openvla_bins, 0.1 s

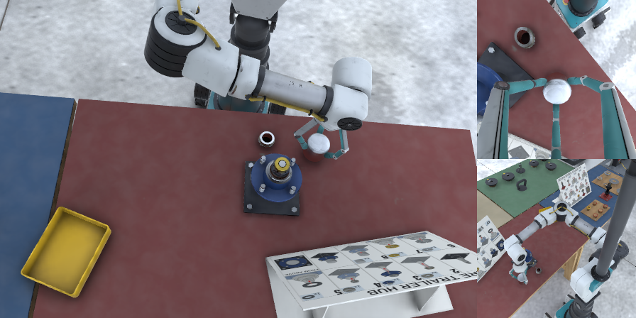R 200 -38 1205, -9 41 91, 97 -18 17, 52, tips 0 -30 197, 27 16 199, -32 17 199. Base. Camera 1116, 9 -41 -91

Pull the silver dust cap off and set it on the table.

128 128 130 128 128 128 55 128 122 130 136 132 132 120 133 133 128 128 128
